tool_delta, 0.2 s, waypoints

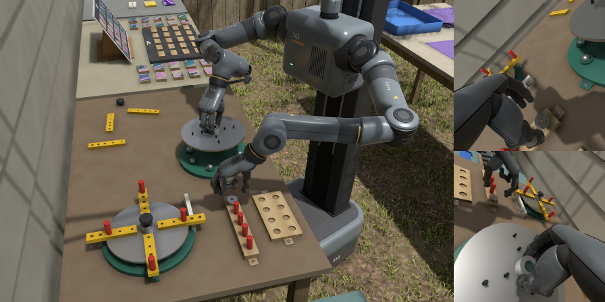R -45 757 1192, 0 100 0, -51 0 -86, 29, tips 17 23 123, 25 69 125, 6 69 125, -14 43 57. L 16 797 921, 1 100 0, 100 -1 2, 52, tips 17 -13 124, 27 -81 125, 6 -81 125, -13 -40 67. Base. Camera 871, 0 58 81, 100 0 0

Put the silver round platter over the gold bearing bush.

R512512503499500500485t505534487i499482495m500481492r500500500 L501500499500500500501t500500500i500500500m500499500r500500500 B500500500
